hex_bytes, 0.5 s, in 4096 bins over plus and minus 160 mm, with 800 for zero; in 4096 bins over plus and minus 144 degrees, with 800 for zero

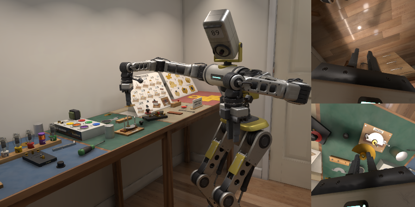R -173 343 1609, 1 100 1, -10 1 -99, 21. L 271 354 979, 1 100 0, 34 0 -94, 26. Base. Camera 501, -1 21 98, 100 4 0

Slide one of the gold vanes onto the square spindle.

7F3A3E9BC8037FD7A7E47800800800800800800C3E800800800
